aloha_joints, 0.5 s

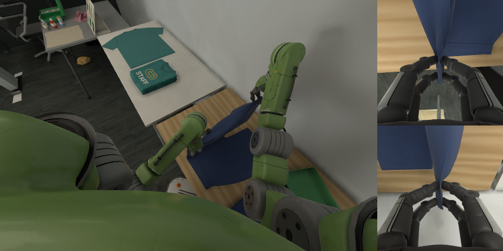R joints 0 18 66 37 110 153 65, 609 -223 278, 9 -9 -99, 67 74 0, 0, tips 18 -8 146, 18 8 147, -18 6 148, -18 -11 146. L joints -33 -54 81 88 64 -153 140, 305 51 162, 0 0 -100, -74 -67 0, 1, tips 18 8 147, 18 -9 147, -18 -8 147, -18 9 146. Torso joints 743. Base. Camera 96 17 792, 46 12 -88, 26 -97 0
[-0.582, -0.938, 1.413, 1.535, 1.125, -2.675, 2.444, 0.01, 0.018, 0.008, 0.147, 0.018, -0.009, 0.147, -0.018, -0.008, 0.147, -0.018, 0.009, 0.146, 0.008, 0.309, 1.144, 0.647, 1.918, 2.678, 1.127, 0.00, 0.018, -0.008, 0.146, 0.018, 0.008, 0.147, -0.018, 0.006, 0.148, -0.018, -0.011, 0.146, 0.743, 0.000, 0.000, 0.000]

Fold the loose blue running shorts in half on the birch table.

[-0.656, -0.930, 1.374, 1.540, 1.074, -2.616, 2.483, 0.00, 0.018, -0.020, 0.129, 0.018, 0.032, 0.119, -0.018, 0.032, 0.118, -0.018, -0.028, 0.121, 0.050, 0.221, 1.164, 0.701, 1.940, 2.672, 1.106, 0.00, 0.018, 0.019, 0.129, 0.018, -0.033, 0.118, -0.018, -0.034, 0.118, -0.018, 0.027, 0.120, 0.743, 0.000, 0.000, 0.000]
